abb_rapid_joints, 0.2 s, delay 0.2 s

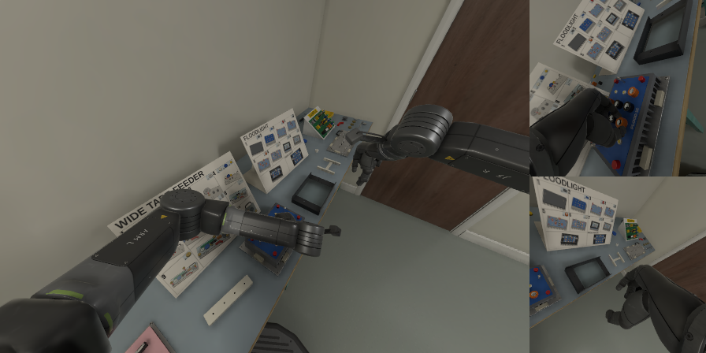R joints 103 58 -94 114 -113 75 -118, 488 -243 303, 0 0 -100, 100 -5 0, 27, tips 15 17 124, 15 76 126, 7 43 74, -10 41 66, -21 39 60. L joints 68 2 -99 96 30 -106 107, 411 -35 74, 4 17 -98, -96 -28 -9, 6, tips 14 -32 124, 16 -62 125, 7 -45 63, -10 -43 56, -22 -42 51. Torso joints 372. Base. Head 4 42. Camera 77 3 651, 74 5 -67, 7 -100 0
T_ROB_R: MoveAbsJ [103.1,57.8,-93.6,113.9,-113.1,75.4,-117.7], vmax, fine, tool0;
T_ROB_R: g_MoveTo 27.5;
T_ROB_R: Set_thumb [15.0,17.3,124.3];
T_ROB_R: Set_index [14.6,76.0,125.8];
T_ROB_R: Set_middle [6.6,43.4,73.8];
T_ROB_R: Set_ring [-9.7,40.8,66.2];
T_ROB_R: Set_little [-21.0,39.3,59.6];
T_ROB_L: MoveAbsJ [67.7,2.5,-99.2,95.7,30.0,-106.1,107.3], vmax, fine, tool0;
T_ROB_L: g_MoveTo 6.1;
T_ROB_L: Set_thumb [13.6,-32.3,123.6];
T_ROB_L: Set_index [15.6,-61.9,124.9];
T_ROB_L: Set_middle [6.7,-44.9,62.7];
T_ROB_L: Set_ring [-9.8,-42.6,56.0];
T_ROB_L: Set_little [-21.8,-41.7,51.1];
Set_torso [372.4];
Set_base [0.0,0.0,0.0];
Set_head [4.1,41.9];

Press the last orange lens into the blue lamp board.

T_ROB_R: MoveAbsJ [103.0,57.9,-93.6,113.9,-113.1,75.3,-117.7], vmax, fine, tool0;
T_ROB_R: g_MoveTo 28.0;
T_ROB_R: Set_middle [6.5,43.6,73.6];
T_ROB_R: Set_ring [-9.8,40.8,65.7];
T_ROB_R: Set_little [-20.7,39.3,59.5];
T_ROB_L: MoveAbsJ [68.1,2.4,-98.8,96.1,30.3,-106.6,107.1], vmax, fine, tool0;
T_ROB_L: g_MoveTo 0.0;
T_ROB_L: Set_thumb [17.1,-48.1,118.6];
T_ROB_L: Set_index [18.3,-46.2,120.1];
T_ROB_L: Set_middle [6.6,-44.9,62.7];
T_ROB_L: Set_ring [-9.9,-42.8,55.7];
T_ROB_L: Set_little [-21.1,-40.8,51.9];
